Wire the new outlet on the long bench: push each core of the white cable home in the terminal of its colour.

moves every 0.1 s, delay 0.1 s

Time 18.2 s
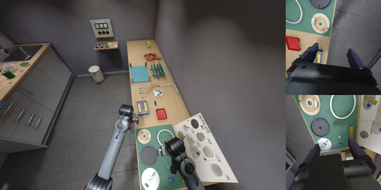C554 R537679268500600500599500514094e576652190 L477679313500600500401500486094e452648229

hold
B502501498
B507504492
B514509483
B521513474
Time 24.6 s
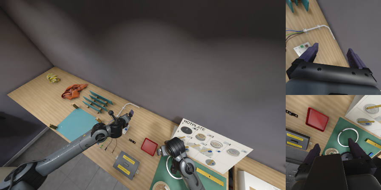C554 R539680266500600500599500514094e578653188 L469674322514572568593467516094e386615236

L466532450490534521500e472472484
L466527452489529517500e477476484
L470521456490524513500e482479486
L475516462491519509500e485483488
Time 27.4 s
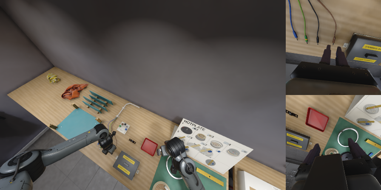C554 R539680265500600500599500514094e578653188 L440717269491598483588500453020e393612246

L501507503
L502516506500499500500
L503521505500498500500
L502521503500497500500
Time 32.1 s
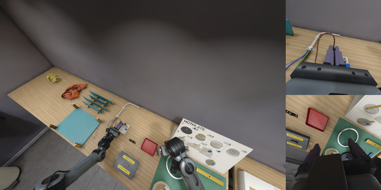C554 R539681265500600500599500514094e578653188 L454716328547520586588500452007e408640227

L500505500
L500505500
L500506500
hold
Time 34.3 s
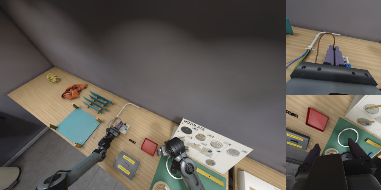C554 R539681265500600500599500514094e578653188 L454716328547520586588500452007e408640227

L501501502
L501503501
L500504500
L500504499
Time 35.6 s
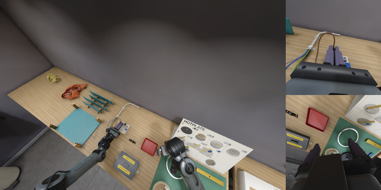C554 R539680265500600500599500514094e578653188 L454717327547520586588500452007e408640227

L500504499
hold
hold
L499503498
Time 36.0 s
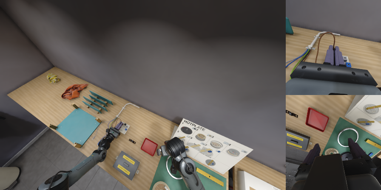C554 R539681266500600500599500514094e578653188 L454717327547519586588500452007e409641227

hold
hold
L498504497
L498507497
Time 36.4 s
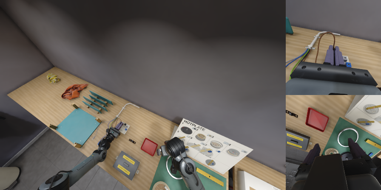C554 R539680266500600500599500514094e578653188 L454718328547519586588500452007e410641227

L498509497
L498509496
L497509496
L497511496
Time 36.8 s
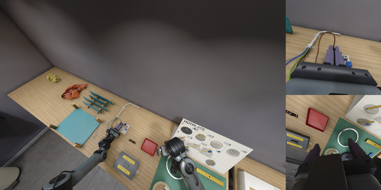C554 R539681266500600500599500514094e578653188 L454719327547518586588500452007e413643226

L497511496
L497510496
hold
hold
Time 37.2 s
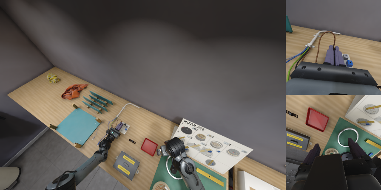C554 R539681266500600500599500514094e578653188 L454720327547517586588500452007e415644226

L498504497
L498500498
L498499498
hold
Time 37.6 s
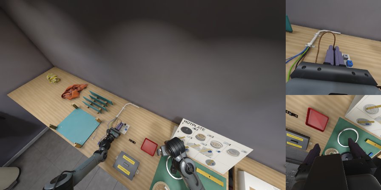C554 R540680266500600500599500514094e578653188 L454720327547520586588500452007e413642227

hold
L500500499
hold
hold
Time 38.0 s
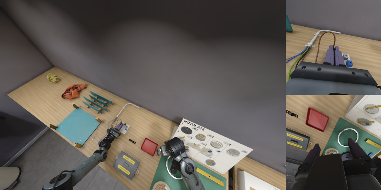C554 R539680266500600500599500514094e578653188 L454720327547520586588500452007e413642227

L499500499
L500500500
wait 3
L500500500500500500510
L500500500500500500508
hold
hold
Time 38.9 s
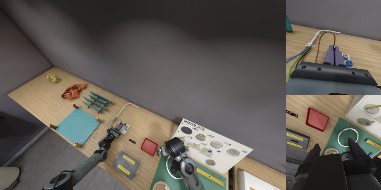C554 R539681265500600500599500514094e578653188 L454720327547520586588500452007e413642227

hold
hold
hold
hold
L496498494495499502500
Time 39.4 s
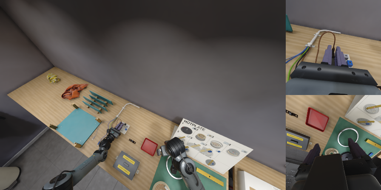C554 R539681265500600500599500514094e578653188 L454720327547520586588500452015e413642227

L492495488490499504500
L486493483487499506500
L487493480484499507500
L486492478483499507500
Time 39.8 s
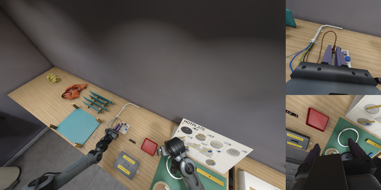C554 R539681265500600500599500514094e578653188 L449718321542540582589499455015e394631225

L484491478484499507505
L483492478484500507500
L482492477483500507500
L481492476483499507500
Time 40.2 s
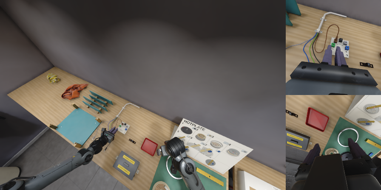C554 R539681265500600500599500514094e578653188 L442714311535563569590497456015e380617222

L480494476483499507500
L480495476484499507500
L479495477484499507500
L480498477483499507500
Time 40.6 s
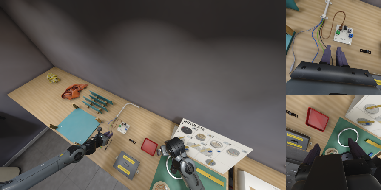C554 R539681265500600500599500514094e578653188 L432711299526581552591497459020e373607220

L480499477483499507500
L480500478483499507500
L481501479483498507500
L483503481483498507500
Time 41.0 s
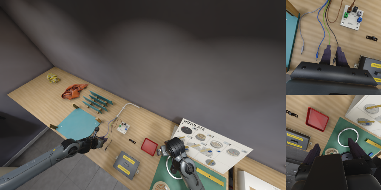C554 R539681265500600500599500514094e578653188 L423711289515594530592497461020e371602222

L484504482483499507500
L486505484483499507500
L487507486483498508500
L490509488483498508500
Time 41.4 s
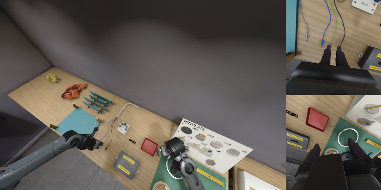C554 R539681265500600500599500514094e578653188 L416713282504600506593499463020e375602230

L493509491483499507500
L496508495485499506500
L499506498488498505500
L500504499493499503500
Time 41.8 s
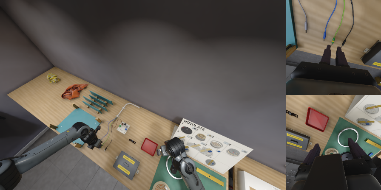C554 R539681265500600500599500514094e578653188 L414716279495599484594500465020e384606241

hold
hold
hold
L501507503500503500500
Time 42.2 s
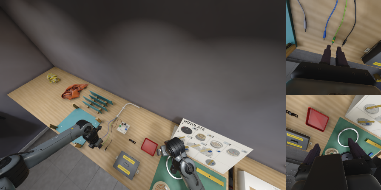C554 R539681265500600500599500514094e578653188 L414717279494598482594500465020e385606242

L502515506500506500500
L502520506500508500500
L501521504500508500500
L500519502500505500500
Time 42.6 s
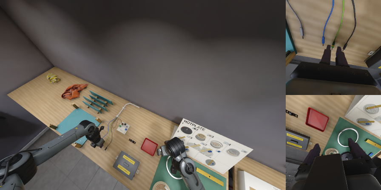C554 R539681265500600500599500514094e578653188 L414725281492598482590500456020e390610245

L501516501
L500512501
L500508500
hold
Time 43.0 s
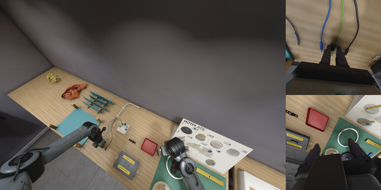C554 R539681265500600500599500514094e578653188 L415730281492598482589499454020e393613246

hold
hold
L500501500500500500480
hold
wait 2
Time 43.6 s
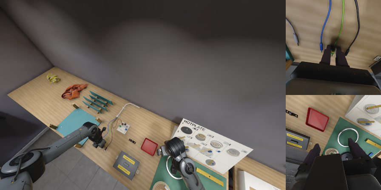C554 R539681265500600500599500514094e578653188 L414730281491598483589500454012e393613246

hold
hold
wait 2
L503494502505501497500e488492494
L505487505510501494500
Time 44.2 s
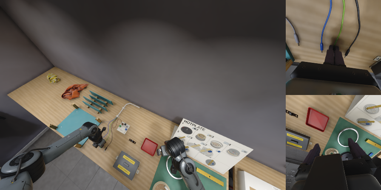C554 R539681266500600500599500514094e578653188 L415730282492598484589500454007e391612245

L506481509513500493500
L510479513515500492500
L514480517516500491500
L516482519517500491500
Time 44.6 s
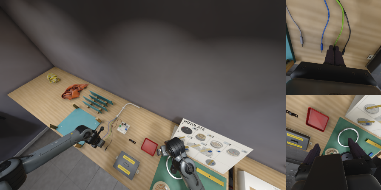C554 R539681265500600500599500514094e578653188 L418722286503600504588500453007e380606235

L518484521517500491500
L519486522516500491500
L520488523516500491500
L520489523517500492500
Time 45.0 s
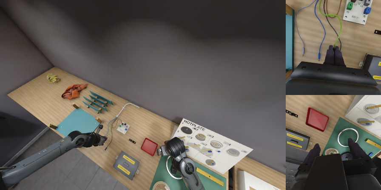C554 R539681265500600500599500514094e578653188 L427715295516594529588499453007e376605228

L520491523517500492500
L520492523516500491500
L519494522516500491500
L518495521517500492500
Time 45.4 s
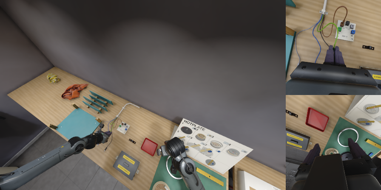C554 R539681265500600500599500514094e578653188 L435711306527582551588499453007e376609225

L517497520517500492500
L516498519517500491500
L514500517517500491500
L513501515517500491500
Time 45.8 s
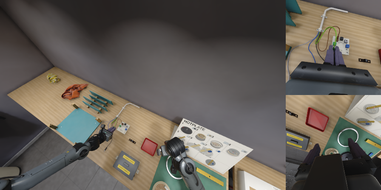C554 R539681265500600500599500514094e578653188 L443710314537562569588500453007e380617224

L511502513516500491500
L509504512516500492500
L507505510516500492500
L506506507516500492500
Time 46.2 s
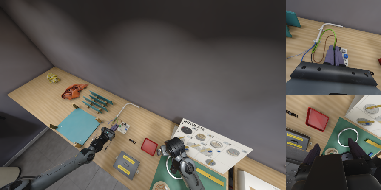C554 R539681265500600500599500514094e578653188 L447711320544538581588500453007e390628223

L504506505513500493500
L503507503509500495500
L502507504505500498500
L502508503
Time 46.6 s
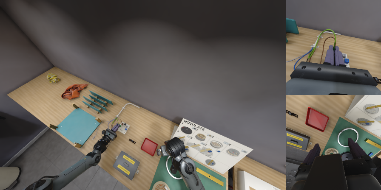C554 R539681265500600500599500514094e578653188 L449714322547520586588500452007e401638223

L501507502
L500506501
L500506500
L500505500
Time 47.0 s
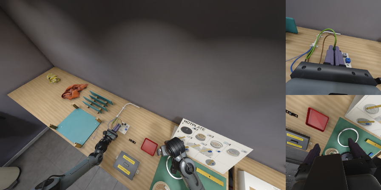C554 R539681265500600500599500514094e578653188 L449717323547519586588500452007e404640223

L500505500
L500505500
L500506500
hold
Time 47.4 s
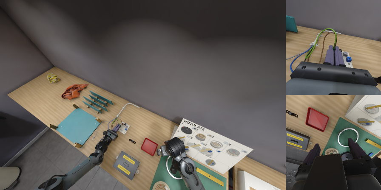C554 R539681265500600500599500514094e578653188 L449718323547519586588500452007e406641223

hold
L500505500
L500507500
L500507500
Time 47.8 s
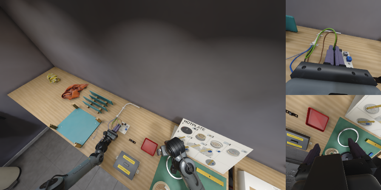C554 R539681265500600500599500514094e578653188 L449719323547519586588500452007e407641223

L500508499
L500510499
L500511499498499501500
L499512498
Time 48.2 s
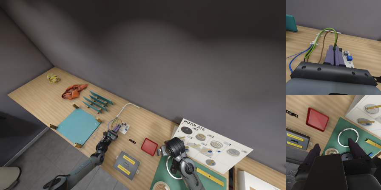C554 R539681266500600500599500514094e578653188 L449720323547517587588500452007e410643223

L499512498
L499511498
hold
hold
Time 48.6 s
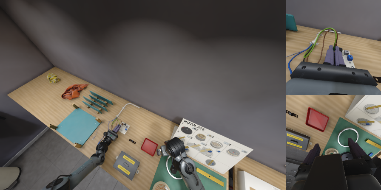C554 R539681266500600500599500514094e578653188 L449721323547517587588500452007e411643223

hold
L500504499
L500500500
L500499500
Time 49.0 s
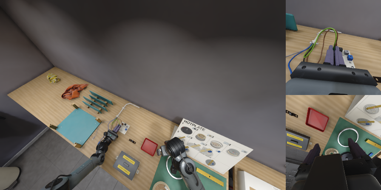C554 R539681265500600500599500514094e578653188 L449721323546519587588500453007e409642223

hold
hold
L500499500500500500510
L500499500500500500508
hold
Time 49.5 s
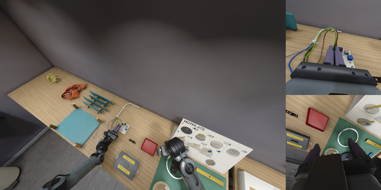C554 R539680265500600500599500514094e578653188 L449721323546520587588500453007e408642223

hold
hold
hold
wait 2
L497498495496500502500
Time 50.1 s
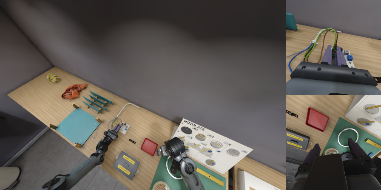C554 R539681265500600500599500514094e578653188 L449720323546520586588500453015e408642223

L494496489491500505500
L489494484487500507500e455468501
L490493481484501508500e457464501
L490492479484501508500e462465497
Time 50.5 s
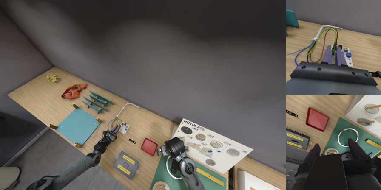C554 R539681265500600500599500514094e578653188 L446718318544536582588500453015e391629223

L490492478484500508505
L489492477484500508500
L488492477484501508500
L488493477484501508500
